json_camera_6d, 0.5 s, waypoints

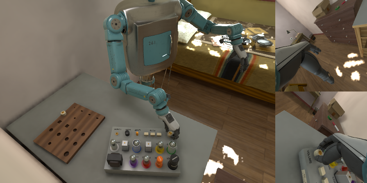R 170 217 822, 2 73 68, 60 54 -60, 21, tips 14 30 124, 24 65 125, 7 67 125. L 631 -168 1024, 3 72 70, -47 -61 64, 96, tips 15 12 123, 21 -106 124, 4 -106 125. Base. Camera 816, -3 -72 -70
{"right": {"position": [0.170, 0.217, 0.822], "rotation": [0.802, -0.421, 0.423, 0.596, 0.539, -0.595], "gripper": 0.021, "thumb": [0.014, 0.030, 0.124], "index": [0.024, 0.065, 0.125], "middle": [0.007, 0.067, 0.125]}, "left": {"position": [0.631, -0.168, 1.024], "rotation": [-0.884, 0.343, -0.318, -0.467, -0.607, 0.643], "gripper": 0.096, "thumb": [0.015, 0.012, 0.123], "index": [0.021, -0.106, 0.124], "middle": [0.004, -0.106, 0.125]}, "base": [0.000, 0.000, 0.000]}

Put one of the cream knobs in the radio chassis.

{"right": {"position": [0.169, 0.235, 0.843], "rotation": [0.802, -0.427, 0.417, 0.596, 0.538, -0.595], "gripper": 0.005, "thumb": [0.019, 0.064, 0.109], "index": [0.022, 0.049, 0.120], "middle": [0.005, 0.050, 0.118]}, "left": {"position": [0.631, -0.168, 1.024], "rotation": [-0.884, 0.344, -0.318, -0.467, -0.607, 0.643], "gripper": 0.096, "thumb": [0.015, 0.012, 0.123], "index": [0.021, -0.106, 0.124], "middle": [0.004, -0.106, 0.125]}, "base": [0.000, 0.000, 0.000]}
